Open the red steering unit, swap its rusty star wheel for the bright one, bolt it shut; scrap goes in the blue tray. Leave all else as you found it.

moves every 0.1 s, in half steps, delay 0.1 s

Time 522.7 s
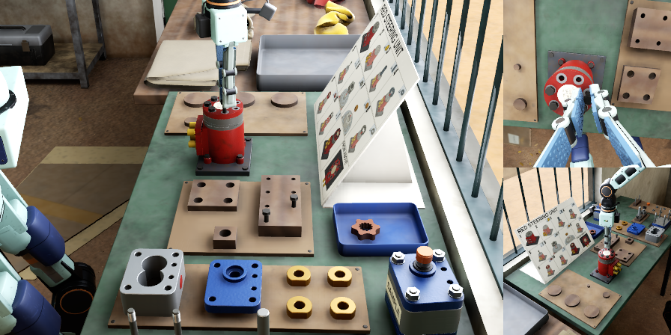C532 R485638532500600500533500406012e420511515

R500512500
hold
hold
R500500497500546500500
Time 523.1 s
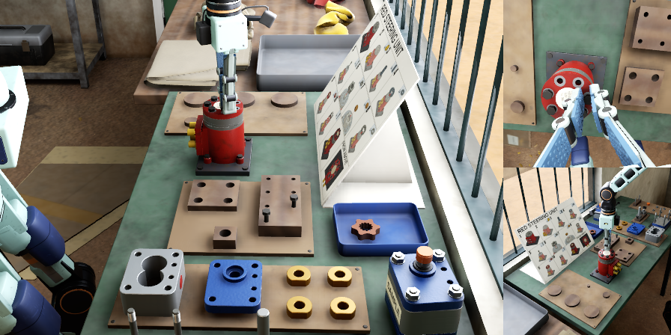C532 R485640532500600500533500406012e421511515

R501502496500592500500
R500502494500610500500
R498502496500610500500
R497502494499610501500
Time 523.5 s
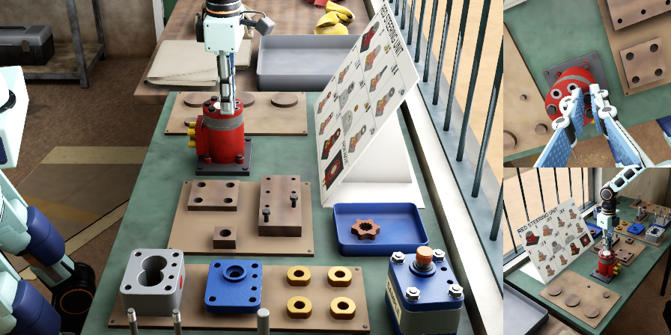C532 R485640531500600501469501405012e419511519

R496502496499610501500
R494502497499612501500e488504536
R496502499499602501500
R497502500499564501500
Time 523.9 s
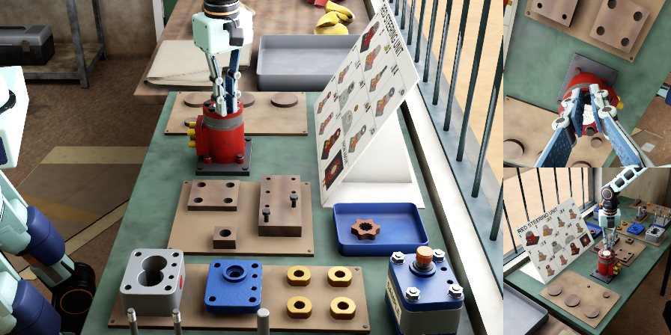C532 R484640530500600500409500459012e417512526

R499502501500512500510
R503502503500452500507
R504500504500404500500
R506500503500386500500
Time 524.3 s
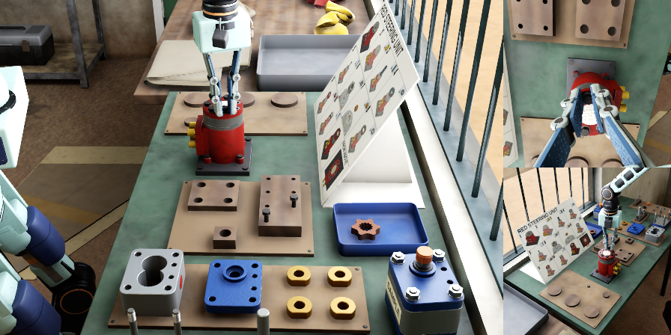C532 R484640530500600500412500452022e418512524

R504500504501382499500
R504500507501382499500
R503500506500380500500
R502498507500380500500
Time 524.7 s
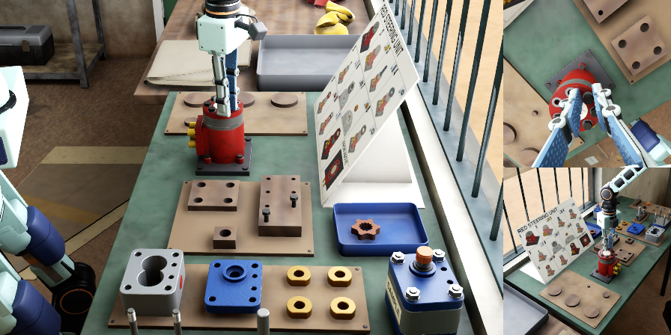C532 R485640532500600500494500400019e420512518

R500498506500384500500
R497500506501382499500
R496500504501398499490
R500500500500482500500
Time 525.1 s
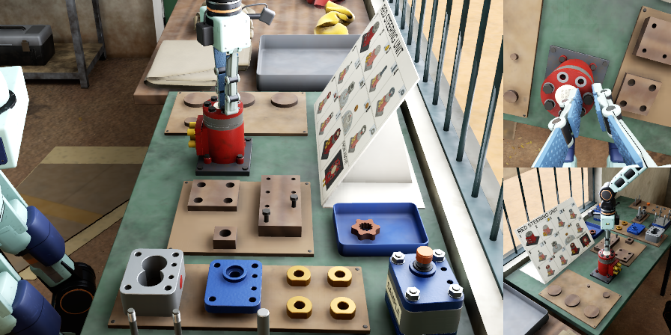C532 R485640533500600500571500430019e421511512

R503500497500572500500
R504500496500612500500
R503500494500620500495
R503500494500620500495
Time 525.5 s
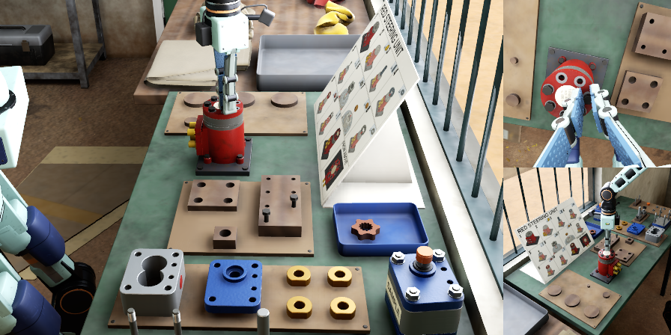C532 R485640532500600500522500402012e420511517

R500500494499620501500
R500500494499618501500
R497500494500616500500
R496500496500618500500
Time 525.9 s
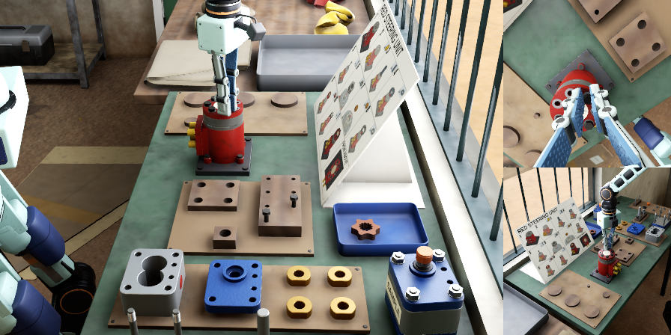C532 R485640531500600501437500423012e418512522

R494500497499610501500
R497500500499572501500
R500500500499514501510
R503500503500454500507
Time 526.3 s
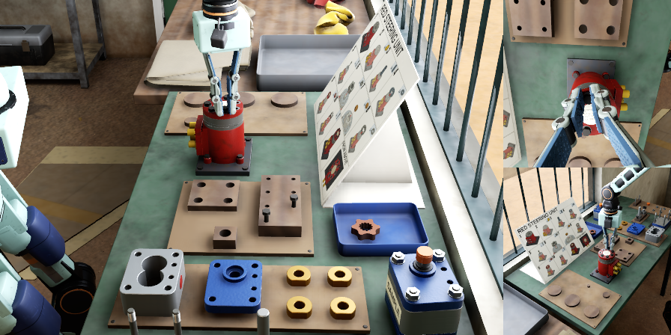C532 R484640530500600500404500474012e417512526

R506500503500406500500
R504500501500386500500
R504500504501380499500
R503500506501380499500
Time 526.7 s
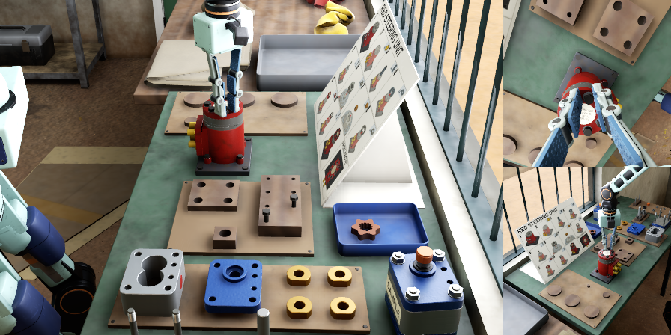C532 R485640531500600500441500419019e419512521

R503500506500380500500
R502500507500382500500
R499500507500382500500
R497500506501380499500
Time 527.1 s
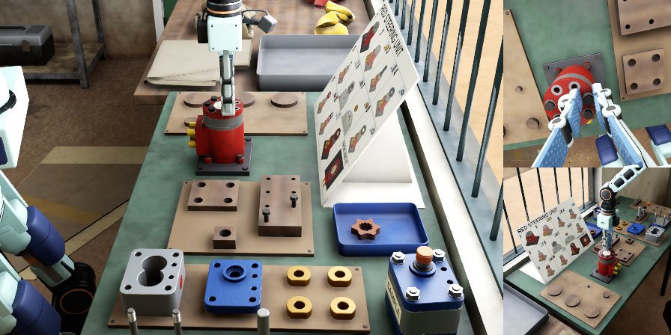C532 R485640532500600500526500403019e421511515

R496500504501398499490
R500500500500482500500
R503500497500570500500
R503500494500610500500
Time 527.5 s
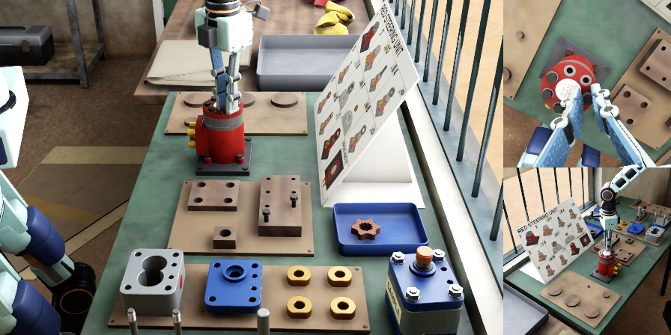C532 R485640533500600500552500415012e421511514

R503500494500618500495
R501500493499620501495
R500500494499620501500
R497500494500618500500
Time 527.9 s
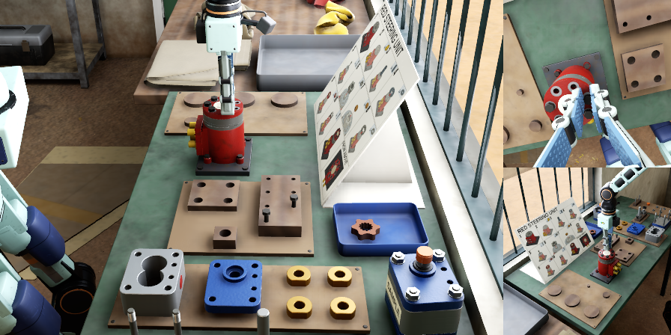C532 R485640531500600500477500403012e420512519

R496500496500620500500
R494500497499620501500e487504537
R494500497499610501500
R497500500499568501500
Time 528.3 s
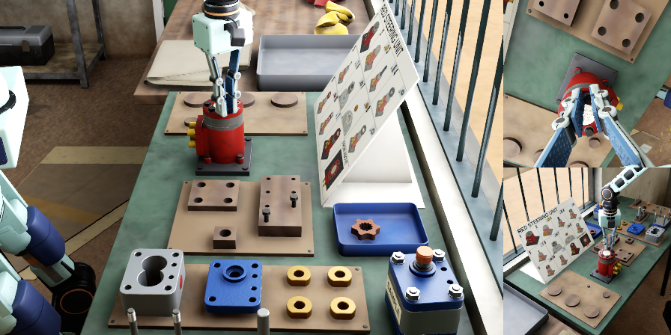C532 R484640530500600500410500457012e417512526

R499500501500524500500
R499500501500504500500
hold
R501500501500490500510
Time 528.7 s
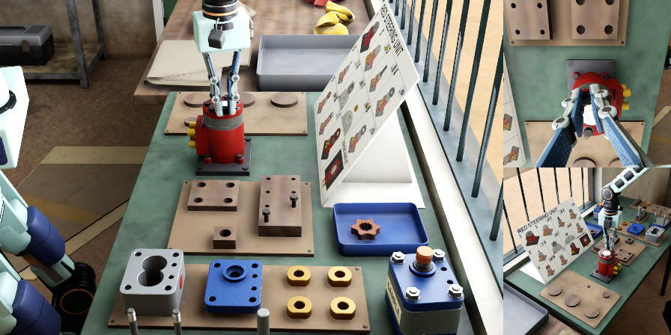C532 R484640530500600500403500476012e417512527

R503500503500450500507
R506500503500404500500
R506500503500384500500
R504500504500382500500
